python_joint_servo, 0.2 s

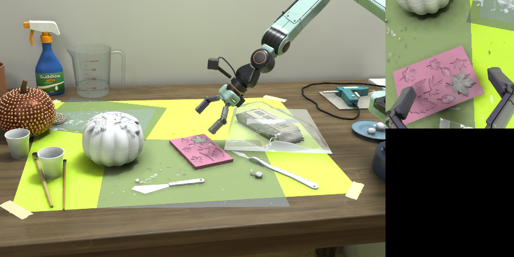R joints -24 62 47 109 8 -12 121, 187 449 67, -1 67 -74, 99 11 9, 92. Camera -821 682 524, 89 -18 -42, -18 -98 4
arm.servo_j([-0.420, 1.082, 0.818, 1.904, 0.147, -0.215, 2.104])
arm.gripper.move(0.092)

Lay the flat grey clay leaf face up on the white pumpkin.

arm.servo_j([-0.399, 1.105, 0.839, 1.903, 0.155, -0.249, 2.214])
